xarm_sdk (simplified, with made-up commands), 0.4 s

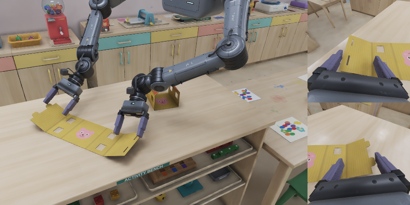R 739 -87 831, 82 15 -55, 34 -91 25, 94. L 610 250 832, 71 44 -55, 36 -90 -25, 94. Base. Camera 1028 816 1419, -58 -61 -54, -73 68 3
right.set_servo_cartesian([738.9, -86.5, 830.5, 155.2, -52.6, 40.7])
right.set_gripper_position(850)
left.set_servo_cartesian([610.2, 249.6, 832.2, -155.5, -52.4, 1.8])
left.set_gripper_position(850)
base.move(0.0, 0.0, 0.0)

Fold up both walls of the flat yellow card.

right.set_servo_cartesian([737.2, -81.1, 832.3, 155.8, -52.4, 40.8])
left.set_servo_cartesian([610.6, 246.5, 835.4, -155.2, -52.6, 1.0])
base.move(-0.1, 0.0, 0.0)
